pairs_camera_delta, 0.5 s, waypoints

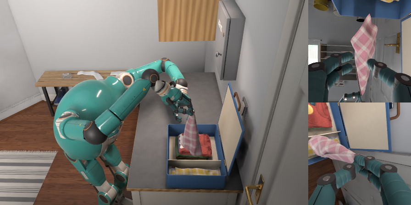R 149 38 1173, 70 58 42, 70 -45 -55, 0, tips 0 -4 145, 12 -1 146, -12 4 148. L 155 82 1419, 0 79 -61, 100 -3 -4, 24, tips 0 21 145, 12 -20 147, -12 -20 147. Base. Camera 1187, -4 -80 -59

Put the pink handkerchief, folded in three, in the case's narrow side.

R: position x=+8 y=+3 z=-4 rotation rx=+5.4 ry=+15.0 rz=+12.1 thumb thumb_x=+0 thumb_y=+15 thumb_z=-8 index index_x=+0 index_y=-9 index_z=-4 middle middle_x=+0 middle_y=-16 middle_z=-8 | L: position x=-2 y=+9 z=-13 rotation rx=-0.1 ry=-1.1 rz=-0.8 thumb thumb_x=+0 thumb_y=+0 thumb_z=+0 index index_x=+0 index_y=+0 index_z=+0 middle middle_x=+0 middle_y=-1 middle_z=+0 | base forward=+0 left=+0 turn_left=+0.0
